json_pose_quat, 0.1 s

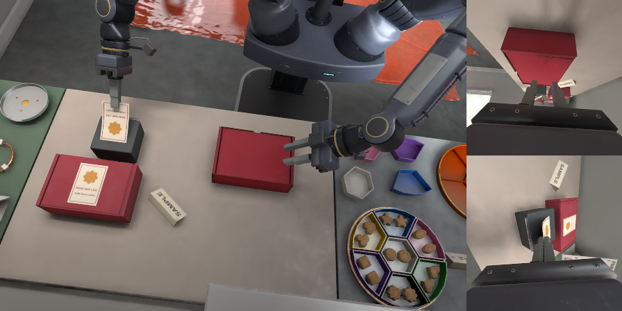R 487 -522 127, 71 5 -71, 71 4 71, 0. L 539 -58 126, 3 -70 -71, 100 5 0, 30. Base. Camera 896 -189 811, -43 -1 -90, -17 98 7
{"right": {"position": [0.487, -0.522, 0.127], "rotation": [0.260, 0.632, 0.674, 0.281], "gripper": 0.000}, "left": {"position": [0.539, -0.058, 0.126], "rotation": [0.276, 0.637, 0.670, -0.264], "gripper": 0.030}, "base": [0.000, 0.000, 0.000]}

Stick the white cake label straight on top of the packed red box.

{"right": {"position": [0.491, -0.509, 0.164]}}
